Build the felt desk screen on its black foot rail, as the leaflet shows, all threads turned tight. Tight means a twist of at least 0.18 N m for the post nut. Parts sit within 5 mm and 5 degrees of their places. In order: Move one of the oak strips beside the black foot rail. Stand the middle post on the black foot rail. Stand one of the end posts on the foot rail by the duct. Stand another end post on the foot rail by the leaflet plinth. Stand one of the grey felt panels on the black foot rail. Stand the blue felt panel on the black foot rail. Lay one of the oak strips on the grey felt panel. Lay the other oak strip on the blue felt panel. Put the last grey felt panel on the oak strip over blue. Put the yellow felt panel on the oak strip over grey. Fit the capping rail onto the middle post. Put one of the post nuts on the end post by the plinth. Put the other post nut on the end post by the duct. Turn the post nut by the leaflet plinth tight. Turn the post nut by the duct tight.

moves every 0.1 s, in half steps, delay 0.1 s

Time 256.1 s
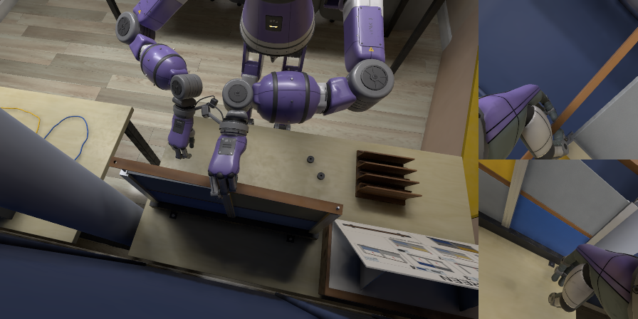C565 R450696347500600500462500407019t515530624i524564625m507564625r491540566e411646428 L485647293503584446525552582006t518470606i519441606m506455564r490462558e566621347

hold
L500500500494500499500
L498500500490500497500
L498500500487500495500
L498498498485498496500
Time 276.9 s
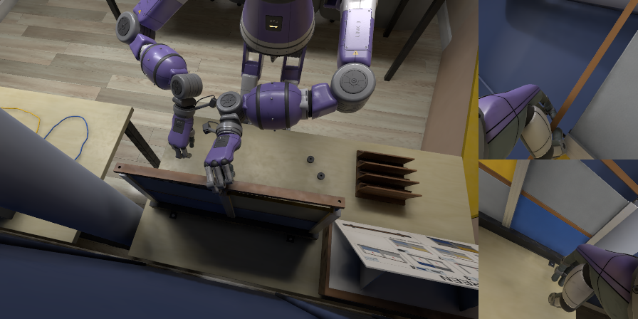C565 R450696347500600500462500407019t515530624i524564625m507564625r491540566e411647428 L485647292515553417533577555004t516468605i519441606m506455564r490462558e560625348

L499500488514502498500
L499500488510502499500
L499502490506500499500
hold
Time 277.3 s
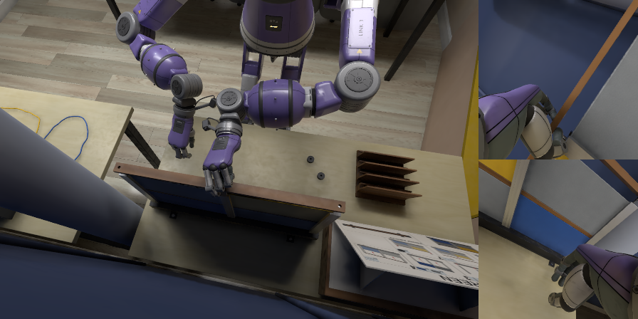C565 R450696347500600500462500407019t515530624i524564625m507564625r491540566e411647428 L485646291515560422535571561005t517468605i519441606m506455564r490462558e561623347

hold
L502502496498498502500
L502498496
L502500496498498502500
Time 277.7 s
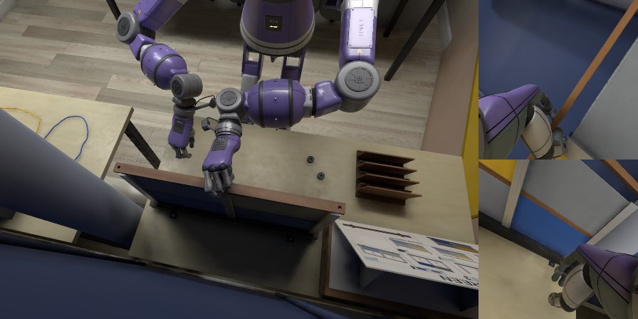C565 R450696347500600500462500407019t515530624i524564625m507564625r491540566e411647428 L485646291515561422534570562005t517468605i519441606m506455564r490462558e561623347

hold
hold
hold
L500500500496498502500
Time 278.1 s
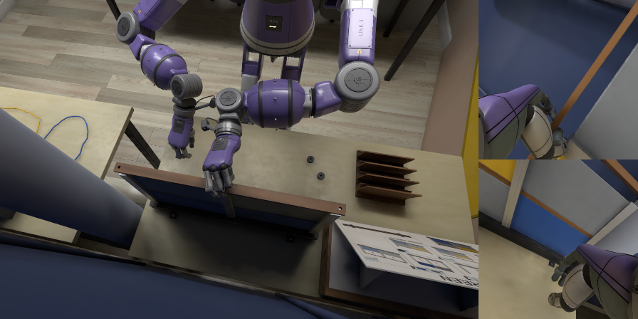C565 R450696347500600500462500407019t515530624i524564625m507564625r491540566e411647428 L485646291515561422533571562005t518468605i519441606m506455564r490462558e561623347

L500498504493496505500
L500500504493496505500
hold
hold
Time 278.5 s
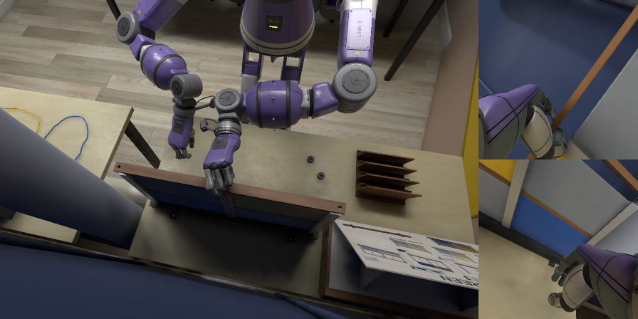C565 R450696347500600500462500407019t515530624i524564625m507564625r491540566e411647428 L485646291515558420530575560005t518469606i519441606m506455564r490462558e560624348

L500498500498498502500
L500498502494498505500
hold
hold
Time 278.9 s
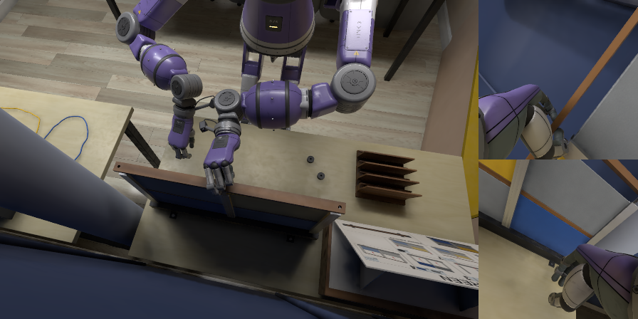C565 R450696347500600500462500407019t515530624i524564625m507564625r491540566e411647428 L485645291515556419528577558006t518469606i519441606m506455564r490462558e560625348

hold
hold
hold
hold
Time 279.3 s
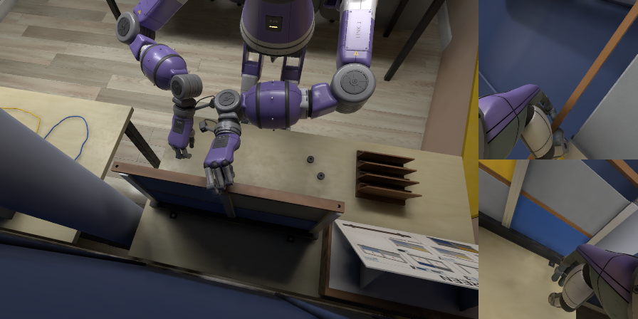C565 R450696347500600500462500407019t515530624i524564625m507564625r491540566e411647428 L485645292515556419528577558006t518469606i519441606m506455564r490462558e560625348

L498504500500498500500
L498508500
L498512500
L500516500e496500500
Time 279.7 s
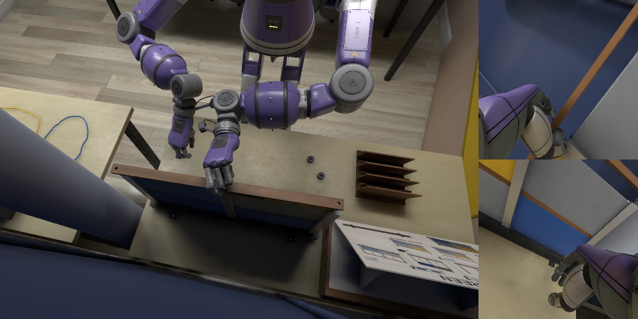C565 R450696347500600500462500407019t515530624i524564625m507564625r491540566e411647428 L485646292516556419527577558005t517468606i519441606m506455564r490462558e559626348

L500520498
L502524496t501502501
L502528496
L501530494
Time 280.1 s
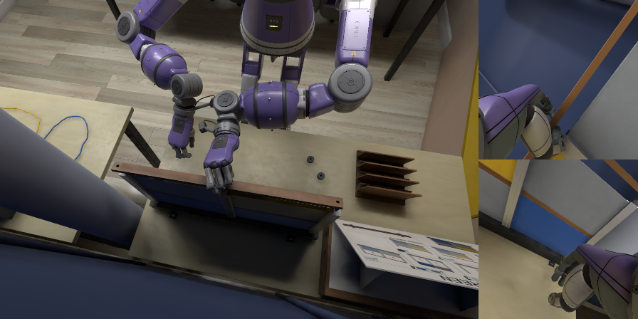C565 R450696347500600500462500407019t515530624i524564625m507564625r491540566e411646429 L484648293515556419527577558001t515464603i519441606m506455564r490462558e558626349

L501526490
L503522488
hold
hold
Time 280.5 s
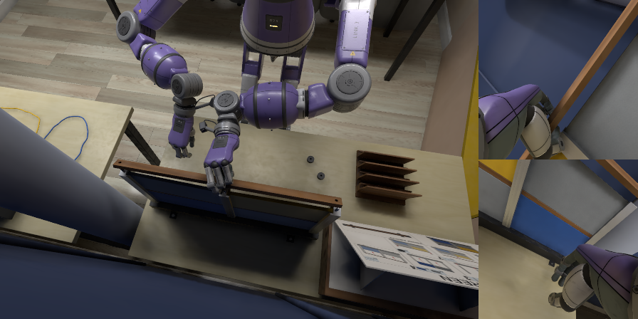C565 R450696348500600500462500407019t515530624i524564625m507564625r491540566e411647429 L484649294515556419527577558000t515463601i519441606m506455564r490462558e558627349

hold
hold
hold
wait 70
L502512484
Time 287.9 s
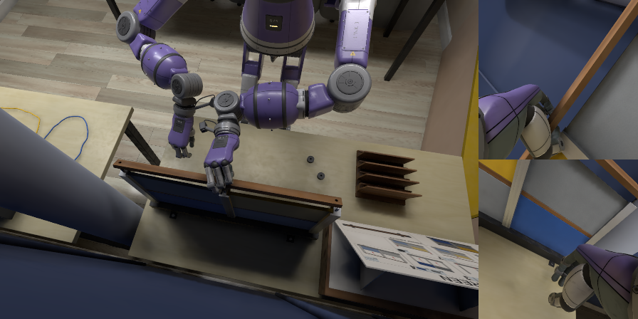C565 R450695347500600500462500407019t515530624i524564625m507564625r491540566e411647428 L484649294515556419527577558000t515463601i519441606m506455564r490462558e558627349

L502504484
L502498486
L504496485
L503500488
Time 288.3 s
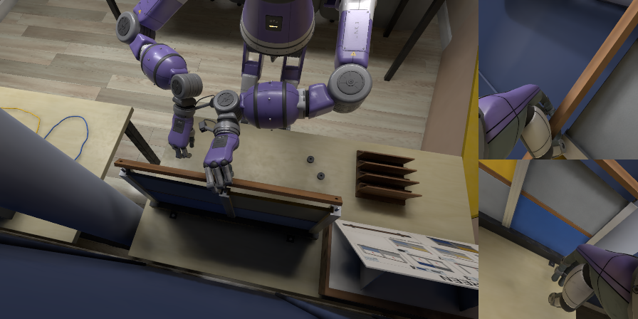C565 R450696347500600500462500407019t515530624i524564625m507564625r491540566e411647428 L484648293515557419527576558004t515467603i519441606m506455564r490462558e559627349

hold
hold
L501506492500498500500
hold
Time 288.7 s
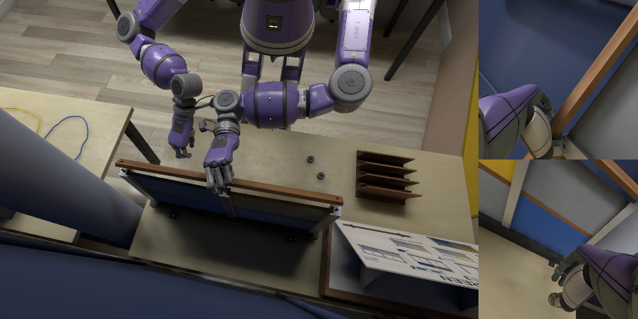C565 R450695347500600500462500407019t515530624i524564625m507564625r491540566e411647428 L484647293515556419527576558005t516468604i519441606m506455564r490462558e559626349

hold
hold
hold
hold
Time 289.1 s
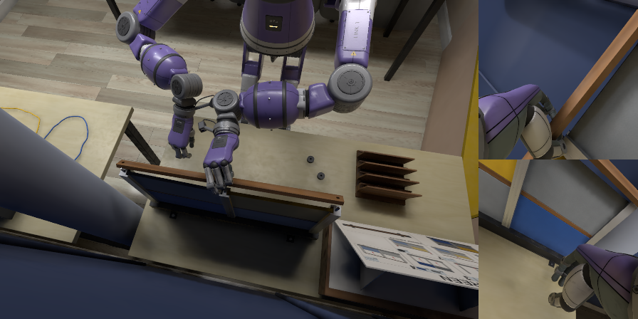C565 R450696347500600500462500407019t515530624i524564625m507564625r491540566e411647428 L484647293516557419527576559005t516468605i519441606m506455564r490462558e558626349

hold
hold
R499480492494498501500t500496500i500503500m500504500
R496456486488496503500t500491500i500509500m500509500
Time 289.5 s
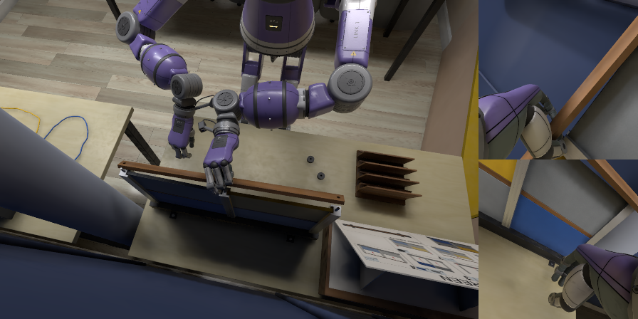C565 R450695347500600500462500407019t515530624i524564625m507564625r491540566e411647428 L484647293516557419527576559005t516468605i519441606m506455564r490462558e558626349

R494432483482496504500t500489500i500511500m500511500
R494416479476494505500
R493408475474494505500
R493408473474494505500
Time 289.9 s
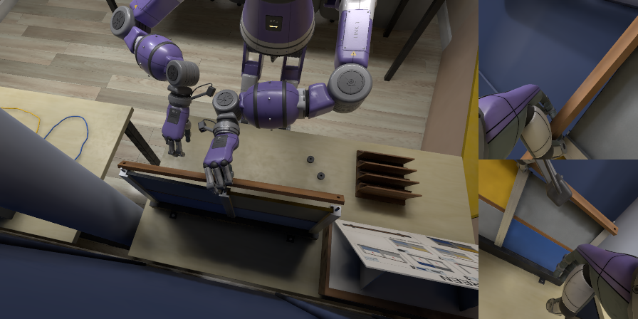C565 R449680343497599485466485407041t515519624i524575625m507575625r491540566e409643429 L484647293516557419527576559005t516468605i519441606m506455564r490462558e558626349

R495406470475494507500e485470494
R496408468475492507500e487472489
R496410466474492505500e489476489
R494412464474494505500e493482489
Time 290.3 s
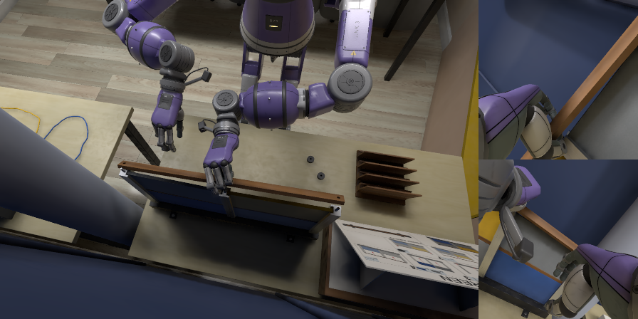C565 R448660336494594467472466410042t515519624i524576625m507575625r491540566e406637428 L484647293516557419527576559004t516468604i519441606m506455564r490462558e558626349

R493414457474494505500
R490424447474494505500
R489442443476494505500
R487460441478494504500
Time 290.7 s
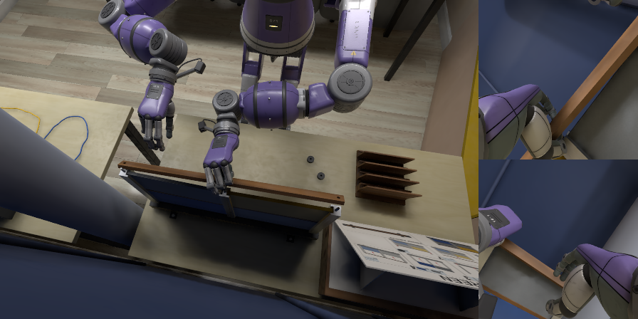C565 R446642326492586450477449417042t515519624i524576625m507575625r491540566e405634424 L484647293516557419527576559005t516468604i519441606m506455564r490462558e558626349

R488486451482496504500
R492504463484498504500
R496510478
hold
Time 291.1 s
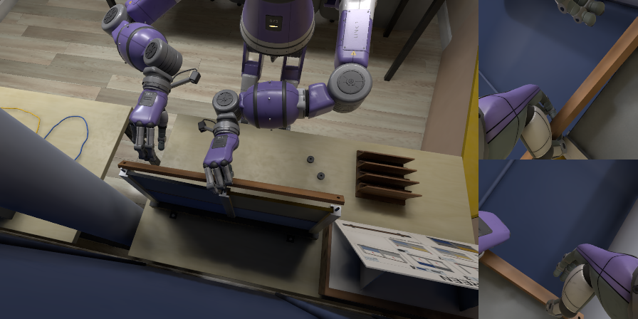C565 R444639317491579439481439423042t515519624i524576625m507575625r491540566e407636421 L484647293516557419527576559004t516468604i519441606m506455564r490462558e558626349

hold
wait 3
R500502496
hold
R500502496
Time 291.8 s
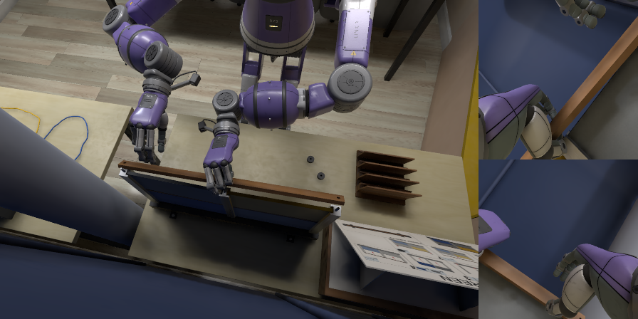C565 R444639316491579439481439423042t515519624i524576625m507575625r491540566e407637421 L484647293516557419527576559004t516468604i519441606m506455564r490462558e558626349

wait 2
R499512492
R498524486498500498500
R498528484
R496524484500500498500
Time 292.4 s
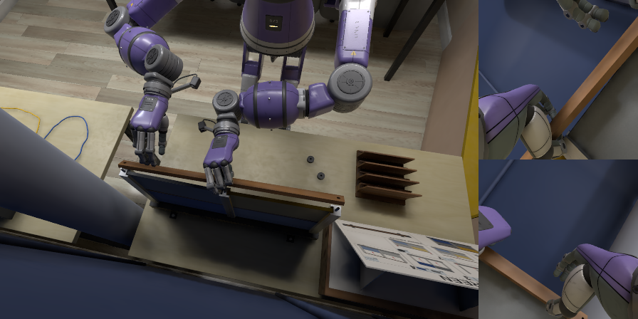C565 R444641315492579439481438424042t515519624i524576625m507575625r491540566e408638421 L484647293516557419527576559004t516468604i519441606m506455564r490462558e558626349

R496522484
R498520482e504504496
R498518484e503504494
R498516486e504506496
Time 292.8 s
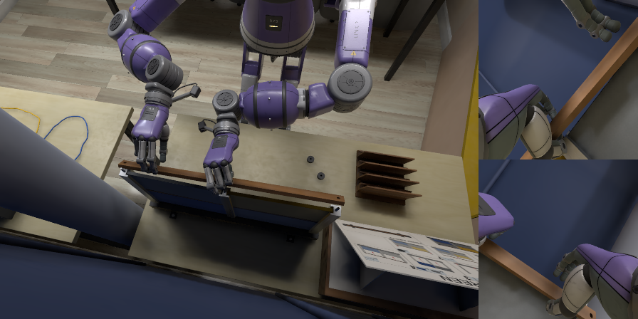C565 R444646312492579439480438424042t515519624i524576625m507575625r491540566e409640421 L484647293516557419527576559005t516468604i519441606m506455564r490462558e558626349

R499512490
hold
hold
hold
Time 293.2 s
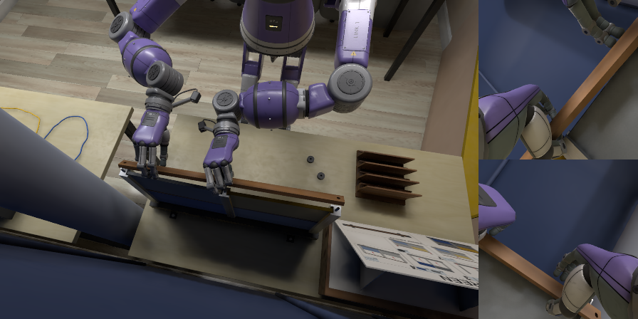C565 R444648310492579439480438424042t515519624i524576625m507575625r491540566e410641420 L484647293516557419527576559004t516468604i519441606m506455564r490462558e558626349

Rt500506500i500495500m500495500
Rt500512500i500490500m500489500
Ri500489500m500489500
Rt501504500i500499500m499499500
Rt502514496i499494499m499494498r500501498
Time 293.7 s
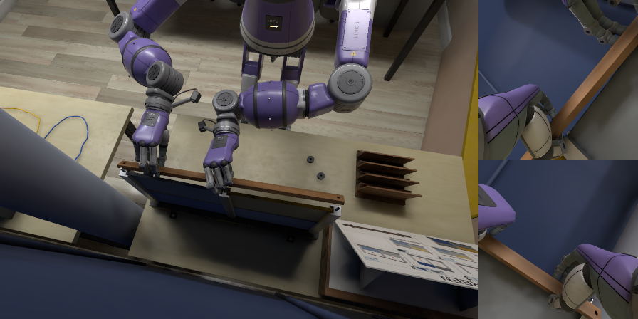C565 R444648310492579439480438424023t515528624i524566625m507566625r491540566e410641420 L484647293516557419527576559004t516468604i519441606m506455564r490462558e558626349

Rt503526490i498489496m499489495r500500497
Rt504534485i498482495m499482493
Rt504531486r500500497
Ri498483495r500500497
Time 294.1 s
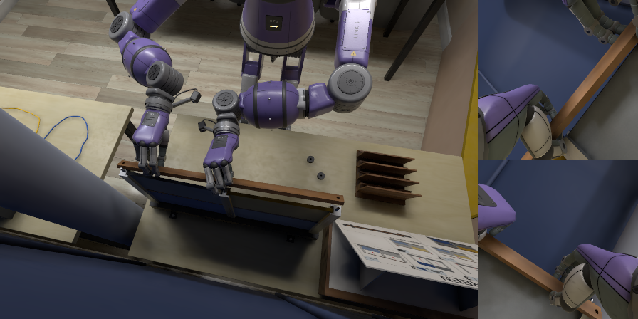C565 R444648310492579439480438424018t515532623i524565625m506566625r491540563e410641420 L484647293516557419527576559004t516468604i519441606m506455564r490462558e558626349

Rt503529487i497485495m500484493
Rt503526489i498486495m500486494r500500497
Rt502523491i498488496m500487495
Rt502521492i499489496m499489495r500501497
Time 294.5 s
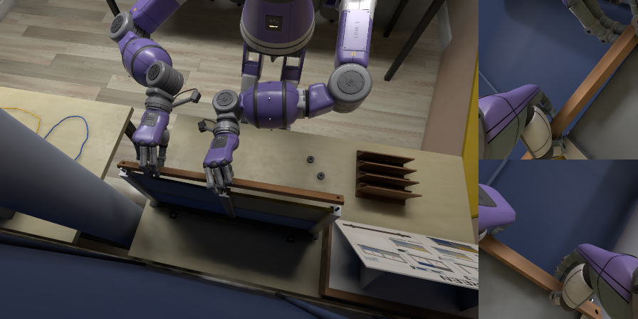C565 R444648310492579439480438424018t515532623i524565625m506565625r491540560e410641420 L484647293516557419527576559004t516468604i519441606m506455564r490462558e558626349

R500498498t502518494i499491497m500490496 L501502492
R500490498t502517494 L501496494500500500500
R500482498502500502500m500491497r499501499 L501488494502500502500
R500480498 L502484496
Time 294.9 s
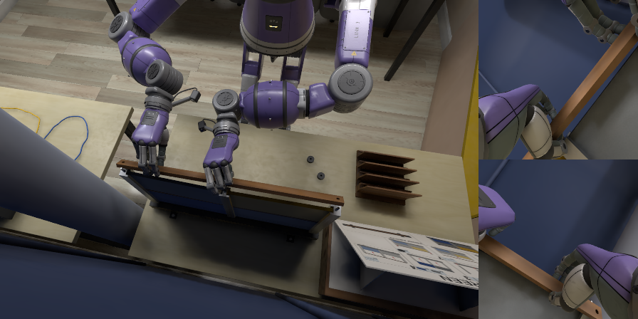C565 R444646310492579439480439424019t515532623i524565625m507565625r490541557e410641420 L484647292516557420527576559005t517469605i519441606m506455564r490462558e559626349

R500478498502500502500t501519493m499490496r499501499 L500480500502500502500
R500480500504500502500t502521493i498490497m499489496r500501499 L500480504502500502500
R500478500t502521492i498489497r500501499 L500480502502500502500e500484496
R500480500502500502500m499488495 L500480502504500502500
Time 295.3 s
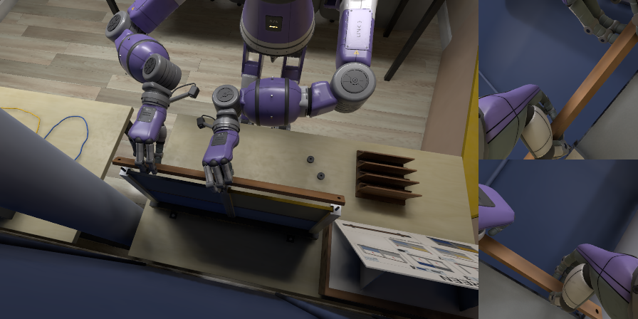C565 R443642310491580441481440422019t515532623i524565625m506565625r490543556e409639417 L485643292515559421526575561006t518469606i519441606m506455564r490462558e559624348

R500482498504500502500t502522492 L504484500506500503500
R502488496510500499500 L514492496511500505500
R499492494516500498500 L523498491515502504500
R499494494518500498500 L527500491519504504500
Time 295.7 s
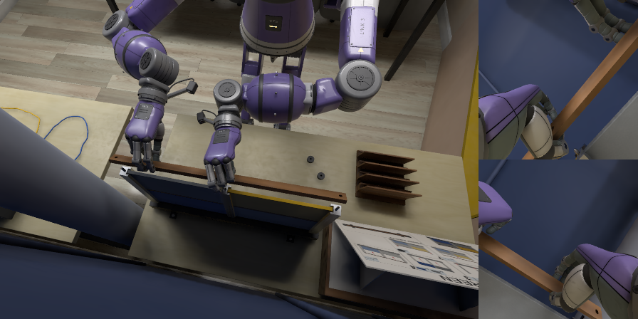C565 R444639310491583445481444419019t515532623i523565625m506565625r490543556e409636415 L486640292513564424524572565006t518469606i519441606m506455564r490462558e561622347

R499494492518500498500 L529500491519504506500
R501496492516500498500t502521493i499490497m500489496 L529500491519504506500
R501496492516500498500 L529502489519504506500
R501496494518500498500 L527502489519502506500e534488498
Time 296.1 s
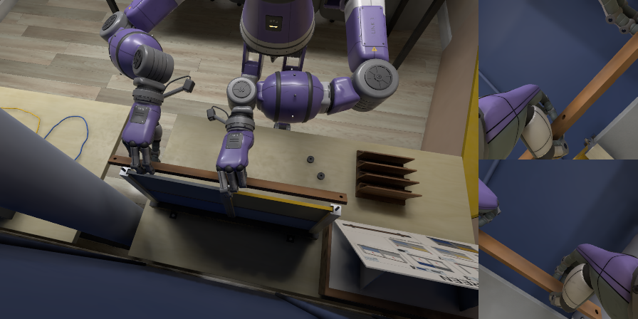C565 R444638308492589456481455413019t515532624i523565625m506565625r490543556e410633409 L492641290509574433523564574006t518469606i519441606m506455564r490462558e569621347

R499494494518500496500 L529502489519502506500
R499496494518500496500t502520493 L527500491519504506500
R499498494516500498500 L527502491519502506500
R499498494516500498500t502518494i499491497m500490496 L527504491519502506500
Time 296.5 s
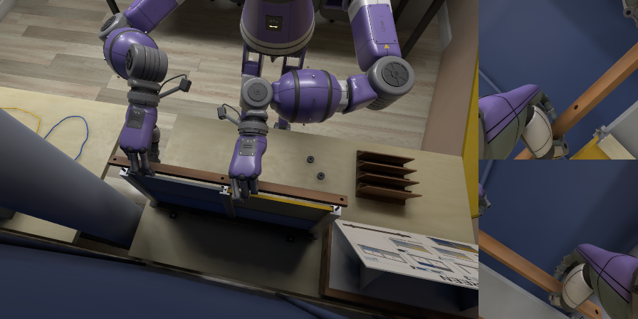C565 R444637308494594468480467408019t515532624i524565625m506565625r490543556e412630404 L498642289504583444522554581006t518469606i519441606m506455564r490462558e576619347

R501502494516500498500 L527508491517500506500
R501502494514500498500 L525508493517500506500
R501502494514500496500m499491496 L527508493517500504500
R500504496516500496500 L527508493517502504500
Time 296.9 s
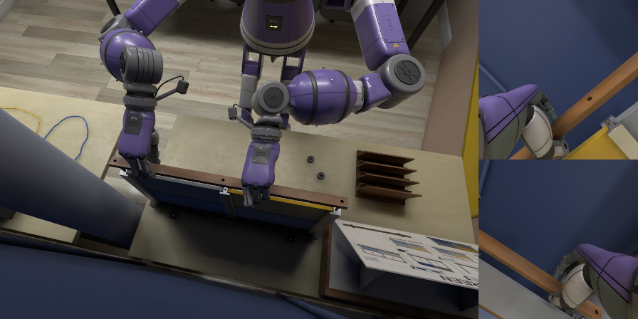C565 R444638307496597478480478405019t515531624i524565625m507565625r490543556e414628399 L503643287500589455521544587006t518469606i519441606m506455564r490462558e582619347

R500504496516500498500e506482481 L527508493517502506500
R501502494516500498500 L525508493517500506500
R499500494516500498500t502520493m500490496 L525508493517500506500
R499502494514500496500 L525508491517502506500e521490504
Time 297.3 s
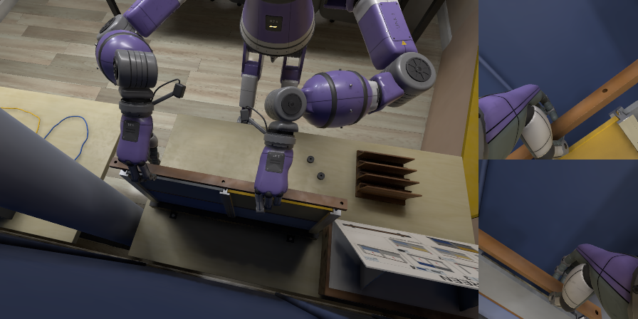C565 R444638306498599490479489403019t515531624i524565625m506565625r490543556e415625395 L508645286496594466520534592006t518469606i519441606m506455564r490462558e587619348

R500504496512500497500 L521506494515500504500
R502500498506500499500
R500500500
hold
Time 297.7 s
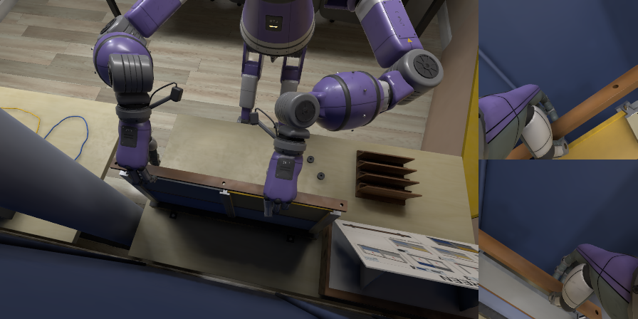C565 R444639306499600497479496402019t515531624i524565625m506565625r490543556e417623392 L512646285494596474519527594006t518469606i519441606m506455564r490462558e590617349

hold
hold
hold
R500500502
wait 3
Rr500497502
hold
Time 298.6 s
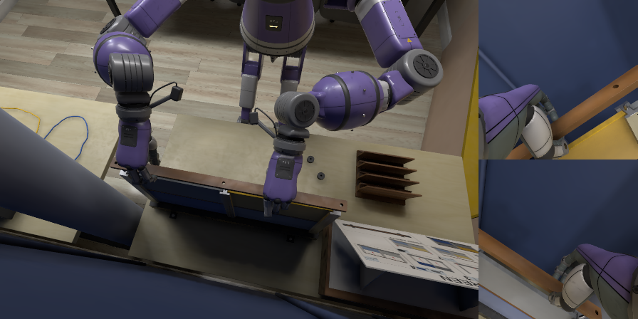C565 R444639306499600496479496402019t515531624i524565625m506565625r490543556e417623392 L512646285494596473519527594006t518469606i519441606m506455564r490462558e590617349

Rr500497502
Rr500497502
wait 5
R500502500 L502502500
R502506500502500500500 L502506500502500500500
